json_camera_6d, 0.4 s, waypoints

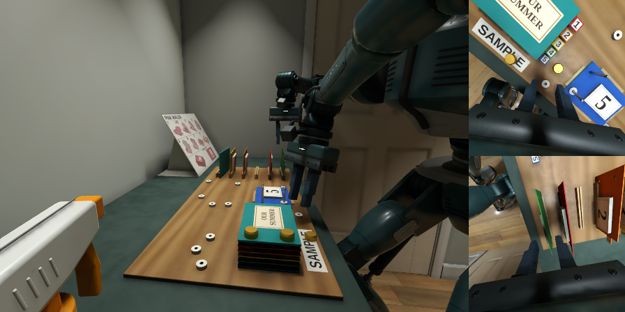R 181 -55 785, 1 98 20, -99 -2 14, 31. L 144 92 475, -19 97 13, -38 -19 90, 32. Base. Camera 887, 0 -98 -21
{"right": {"position": [0.181, -0.055, 0.785], "rotation": [-0.140, 0.203, -0.969, -0.990, -0.024, 0.138], "gripper": 0.031}, "left": {"position": [0.144, 0.092, 0.475], "rotation": [-0.905, -0.123, -0.407, -0.380, -0.192, 0.905], "gripper": 0.032}, "base": [0.000, 0.000, 0.000]}

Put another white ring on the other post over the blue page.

{"right": {"position": [0.181, -0.054, 0.785], "rotation": [-0.141, 0.204, -0.969, -0.990, -0.024, 0.139], "gripper": 0.031}, "left": {"position": [0.143, 0.123, 0.481], "rotation": [-0.905, -0.123, -0.407, -0.380, -0.192, 0.905], "gripper": 0.032}, "base": [0.000, 0.000, 0.000]}
